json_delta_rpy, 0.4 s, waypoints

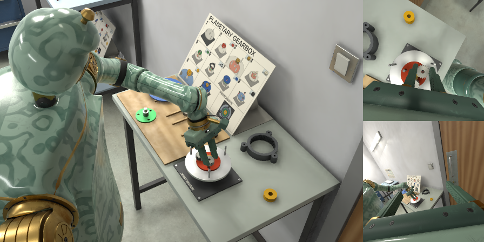R 414 -332 1318, 39 92 -7, 92 -39 -6, 110. L 407 244 915, 26 -27 -93, -74 -67 -1, 29. Base. Camera 256 -589 1867, 5 73 -69, 100 -7 0

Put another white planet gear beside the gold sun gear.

{"right": {"position": {"x": 0.1, "y": -0.1, "z": -0.1}}, "left": {"position": {"x": 0.8, "y": -0.2, "z": -2.0}, "rotation": {"roll": -0.5, "pitch": 0.1, "yaw": 0.1}, "grip": 0.16}, "base": {"forward": 0.1, "left": 0.0, "turn_left": 0.0}}
